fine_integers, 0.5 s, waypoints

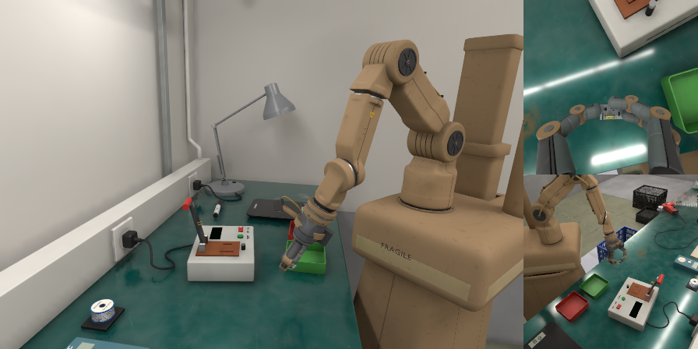R 380 -106 75, 26 -34 -90, -86 -51 -6, 15, tips 0 -18 108, 10 4 109, -10 19 110. Camera 779 336 422, -58 -78 -25, -81 59 3
38008,-10583,7524,25156,-14613,6073,1477,0,-1786,10821,967,390,10861,-967,1872,10990

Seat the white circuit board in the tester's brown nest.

42308,-23565,9586,28185,-8508,6172,0,0,-1547,10703,967,378,10867,-967,1391,10813
